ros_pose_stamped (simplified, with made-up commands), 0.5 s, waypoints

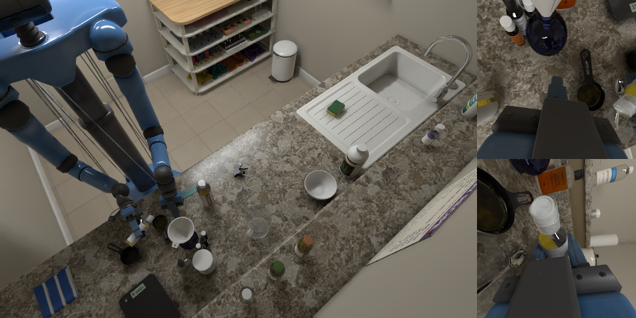R 567 -108 81, 98 -11 -17, 17 -5 98, 41. L 594 58 61, 51 -23 -83, -42 -91 -1, 0. Base. Camera 1103 79 1215, -43 28 -86, 61 79 -4
right_pose: {position: {x: 0.5675, y: -0.1081, z: 0.0812}, orientation: {x: 0.578, y: 0.502, z: 0.436, w: 0.473}}
right_gripper: {position: 0.0412}
left_pose: {position: {x: 0.5939, y: 0.0578, z: 0.0606}, orientation: {x: 0.934, y: -0.206, z: 0.287, w: 0.060}}
left_gripper: {position: 0.0000}
base: {forward: 0.0000, left: 0.0000, turn_left: 0.000}

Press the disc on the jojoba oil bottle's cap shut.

right_pose: {position: {x: 0.5633, y: -0.0964, z: 0.0832}, orientation: {x: 0.675, y: 0.357, z: 0.534, w: 0.363}}
right_gripper: {position: 0.0399}
left_pose: {position: {x: 0.5939, y: 0.0579, z: 0.0606}, orientation: {x: 0.934, y: -0.206, z: 0.287, w: 0.060}}
left_gripper: {position: 0.0007}
